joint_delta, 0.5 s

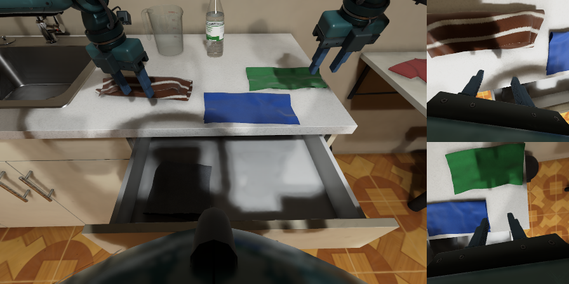R joints 105 47 -91 87 -90 89 34, 559 -260 1032, 26 0 -96, 12 -99 3, 42. L joints 117 36 -119 85 -64 72 20, 539 189 981, 8 -14 -99, -35 -93 10, 60. Torso joints 342. Base. Head 0 48. Camera 108 0 1268, 67 0 -74, 0 -100 0

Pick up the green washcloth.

R490484503472497494308500 E500500
